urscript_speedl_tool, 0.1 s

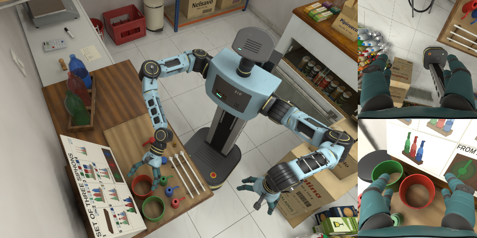R -92 1035 336, -39 58 -72, -88 0 48, 108, tips 18 -62 131, 19 62 131, -19 62 131, -19 -62 131. L 349 876 232, 0 100 0, -77 0 64, 112, tips 19 66 131, 19 -66 131, -19 -66 131, -19 66 131. Base. Camera 1165, 5 84 54, 100 -7 0

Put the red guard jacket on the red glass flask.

speedl(in_tool([-0.090, 0.000, 0.057, 0.00, 0.00, 0.00]), a=5) # right
rq_move(9) # right
set_thumb([0.000, 0.000, 0.000]) # right
set_index([0.000, 0.000, 0.000]) # right
set_middle([0.000, 0.000, 0.000]) # right
set_ring([0.000, 0.000, 0.000]) # right
speedl(in_tool([0.000, 0.000, 0.000, 0.00, 0.00, 0.00]), a=5) # left
rq_move(0) # left
set_thumb([0.000, 0.000, 0.000]) # left
set_index([0.000, 0.000, 0.000]) # left
set_middle([0.000, 0.000, 0.000]) # left
set_ring([0.000, 0.000, 0.000]) # left
set_base([0.000, 0.000, 0.00])
